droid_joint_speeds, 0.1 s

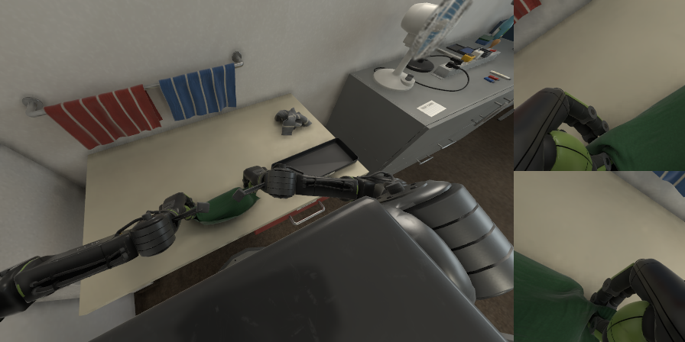R joints 15 44 -51 137 9 -84 68, 340 -128 796, 0 14 -99, 100 -1 0, 0, tips 16 45 122, 24 56 126, 6 55 124, -10 43 56, -22 42 51. L joints 55 42 -93 134 15 -85 98, 349 79 798, 0 -14 -99, -100 0 0, 4, tips 15 -37 124, 24 -57 125, 6 -55 124, -10 -42 59, -22 -40 54. Torso joints 393. Base. Head -26 57. Camera 83 -30 1349, 49 -23 -84, -44 -90 0

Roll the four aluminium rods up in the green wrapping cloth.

[0.02, 0.00, 0.02, 0.03, 0.04, -0.04, -0.01, 1.00, 0.008, 0.011, -0.010, 0.000, 0.000, 0.000, 0.001, -0.011, -0.001, 0.000, 0.000, 0.000, 0.000, 0.000, 0.000, 0.03, 0.00, 0.03, 0.04, 0.05, -0.04, -0.01, 1.00, 0.001, -0.009, -0.010, 0.000, 0.000, 0.000, 0.000, 0.000, 0.000, 0.000, 0.001, -0.010, 0.000, 0.000, 0.000, 0.000, 0.000, 0.000, 0.00, 0.00, 0.00]
